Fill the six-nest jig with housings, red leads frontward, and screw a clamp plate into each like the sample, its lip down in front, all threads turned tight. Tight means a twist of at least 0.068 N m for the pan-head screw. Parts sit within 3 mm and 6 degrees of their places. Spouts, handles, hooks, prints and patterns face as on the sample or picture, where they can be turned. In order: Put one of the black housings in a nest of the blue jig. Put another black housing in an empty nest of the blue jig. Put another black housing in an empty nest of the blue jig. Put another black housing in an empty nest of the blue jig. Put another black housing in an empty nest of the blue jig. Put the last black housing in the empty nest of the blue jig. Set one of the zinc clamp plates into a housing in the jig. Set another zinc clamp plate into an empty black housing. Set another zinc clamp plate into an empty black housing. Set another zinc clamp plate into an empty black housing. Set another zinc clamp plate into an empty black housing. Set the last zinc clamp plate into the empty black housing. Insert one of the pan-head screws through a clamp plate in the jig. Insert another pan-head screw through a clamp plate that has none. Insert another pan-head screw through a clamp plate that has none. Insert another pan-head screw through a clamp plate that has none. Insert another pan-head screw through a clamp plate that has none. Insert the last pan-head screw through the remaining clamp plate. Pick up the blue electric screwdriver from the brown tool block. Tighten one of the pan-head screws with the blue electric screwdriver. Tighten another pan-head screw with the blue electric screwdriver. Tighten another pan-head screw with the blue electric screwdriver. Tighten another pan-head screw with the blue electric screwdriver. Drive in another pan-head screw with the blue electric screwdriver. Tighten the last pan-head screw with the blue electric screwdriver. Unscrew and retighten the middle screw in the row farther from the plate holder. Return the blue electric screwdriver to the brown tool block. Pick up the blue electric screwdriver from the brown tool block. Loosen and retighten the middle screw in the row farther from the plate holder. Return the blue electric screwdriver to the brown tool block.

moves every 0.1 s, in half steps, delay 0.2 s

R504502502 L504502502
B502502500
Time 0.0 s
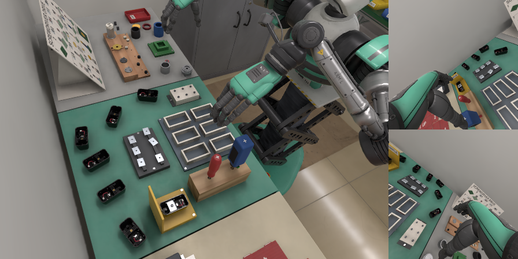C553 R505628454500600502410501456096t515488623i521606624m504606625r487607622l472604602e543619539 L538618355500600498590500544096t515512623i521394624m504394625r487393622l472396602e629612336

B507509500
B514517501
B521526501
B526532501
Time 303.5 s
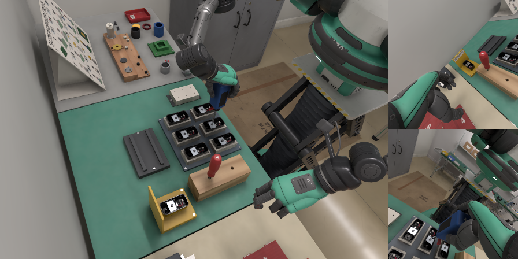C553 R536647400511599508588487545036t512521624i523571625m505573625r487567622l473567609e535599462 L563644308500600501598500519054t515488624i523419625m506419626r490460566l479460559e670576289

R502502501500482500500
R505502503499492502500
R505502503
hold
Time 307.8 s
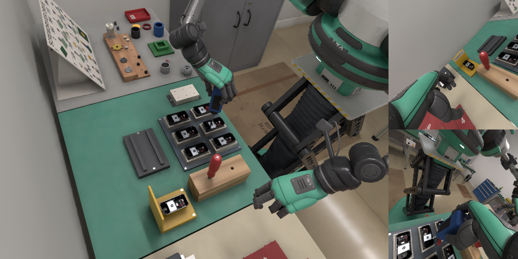C553 R536648397512599498594487467036t512521624i523571625m505573625r487567622l473567609e536588481 L563644308500600501598500519054t515488624i523419625m506419626r490460566l479460559e670576289

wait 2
R505500503
R507500504
R507498504
R509498504
hold
R509500504
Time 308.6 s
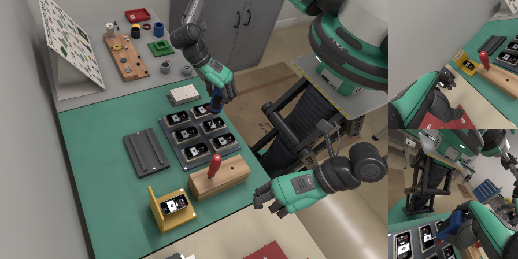C553 R537648398512599498594488467036t512521624i523571625m505573625r487567622l473567609e536588482 L563644308500600501598500519054t515488624i523419625m506419626r490460566l479460559e670576289

hold
hold
R504500502501500498500
hold
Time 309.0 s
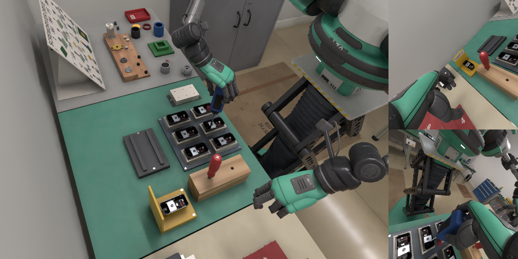C553 R537648398512599497594488467036t512521624i523571625m505573625r487567622l473567609e536588482 L563644308500600501598500519054t515488624i523419625m506419626r490460566l479460559e670576289

hold
hold
Rt506542483i498476492m499484494r502496499
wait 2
R496498498
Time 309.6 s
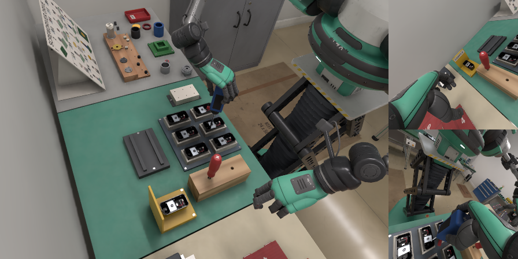C553 R537648398512599498594488467036t512521624i523571625m504573625r487567622l473567609e536588482 L563644308500600501598500519054t515488624i523419625m506419626r490460566l479460559e670576289

R491496496
R495488496
R501480498500502500500
R504482502500508500500
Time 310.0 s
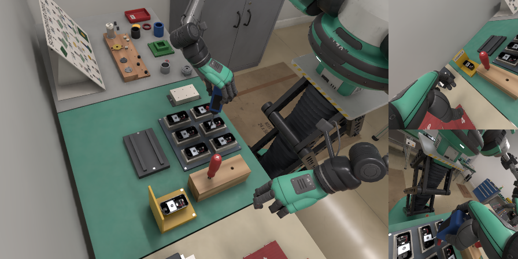C553 R536648397512599498594488467036t513521624i523571625m504573625r487567622l473567609e536588481 L563644308500600501598500519054t515488624i523419625m506419626r490460566l479460559e670576289

R504490506500518500500
R507496508500532500500e506496519
R508500511500546500500e514496536
R514500513499558502500e522494551
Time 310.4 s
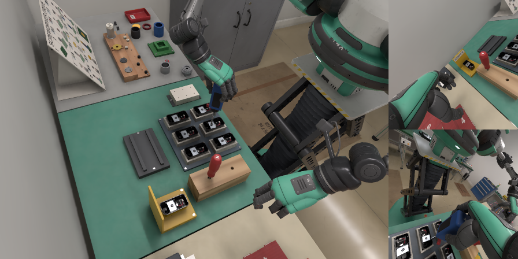C553 R536645397513599497591487461036t513521624i523571625m504573625r487567622l473567609e536587483 L563644308500600501598500519054t515488624i523419625m506419626r490460566l479460559e670576289

R514500513500566500500e526492555
R513498511500562500500
R512498508500552500500t504542483
R508498506500536500500
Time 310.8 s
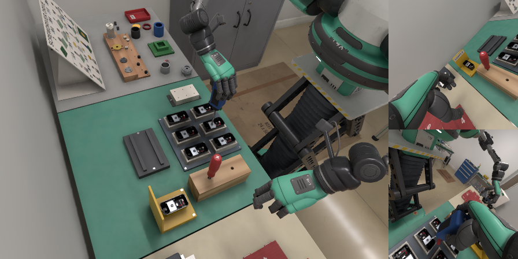C553 R538645399510599493568488428036t513521624i523571625m504573625r487567622l473567609e542585496 L563644308500600501598500519054t515488624i523419625m506419626r490460566l479460559e670576289

R505500507498520499500
R505500507497508501500
R505500504
hold
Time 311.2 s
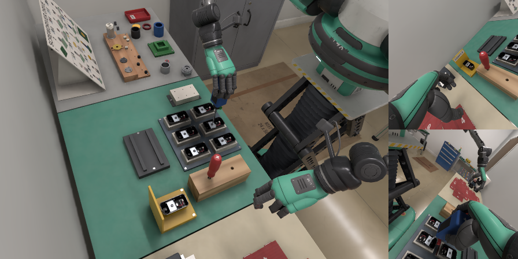C553 R539645400508599490545488412036t513521624i523571625m504573625r487567622l473567609e548584505 L563644308500600501598500519054t515488624i523419625m506419626r490460566l479460559e670576289

R505500498502500501500
hold
hold
hold
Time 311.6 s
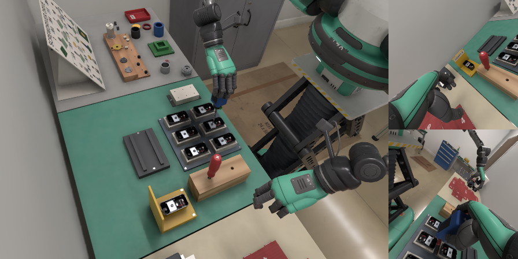C553 R539645400507599490544488411036t513521624i523571625m504573625r487567622l473567609e548584505 L563644308500600501598500519054t515488624i523419625m506419626r490460566l479460559e670576289

R501498503t503542483
hold
hold
hold
hold
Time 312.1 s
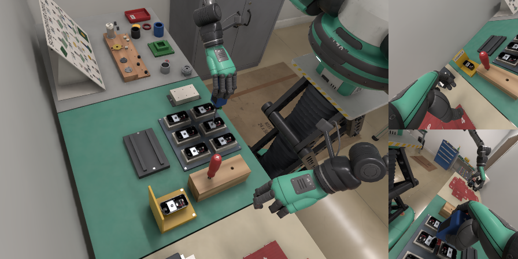C553 R539645400507599490544488411036t513521624i523571625m504573625r487567622l473567609e548583505 L563644308500600501598500519054t515488624i523419625m506419626r490460566l479460559e670576289

hold
R503502504
hold
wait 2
R504500502
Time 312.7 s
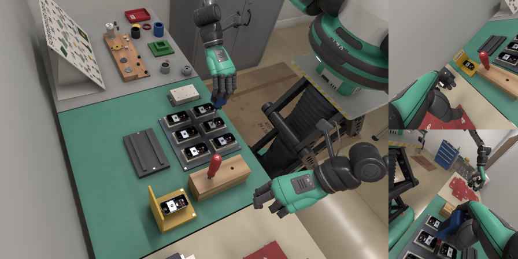C553 R539645400507599490544488411036t513521624i523571625m504573625r487567622l473567609e548584505 L563644308500600501598500519054t515488624i523419625m506419626r490460566l479460559e670576289

R505500503
R505502503
R504506502
R504506502
R502504501500498500500
R502502501500496500500
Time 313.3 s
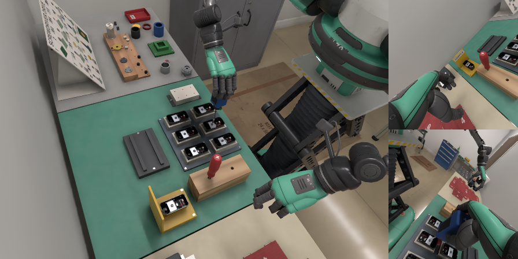C553 R539646400507599490544488411036t513521624i523571625m504573625r487567622l473567609e548584505 L563644308500600501598500519054t515488624i523419625m506419626r490460566l479460559e670576289

R501502503500496500500
R505502504499496502500
R505502504499494502500
R504504502500494500500
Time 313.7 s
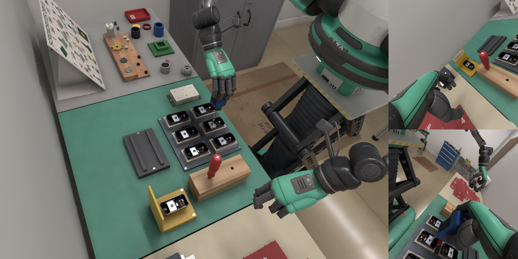C553 R539647400508599490547488412036t512521624i523571625m504573625r487567622l473567609e547584504 L563644308500600501598500519054t515488624i523419625m506419626r490460566l479460559e670576289

R504504502500496500500
R504498502500500500500 L504500502
hold
hold
